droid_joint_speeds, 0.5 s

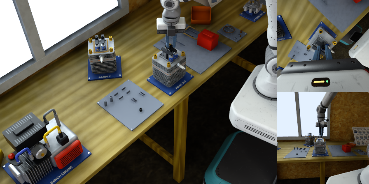R joints -20 9 112 0 59 78, 470 149 189, 0 0 -100, -84 -54 0, 14. Torso joints 464. Base. Camera -150 1203 1247, 41 -53 -74, -83 -56 -6

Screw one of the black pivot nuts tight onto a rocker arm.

[0.00, 0.00, 0.01, 0.00, -0.01, -2.09, 0.87, 0.000, 0.000, 0.000, 0.000]
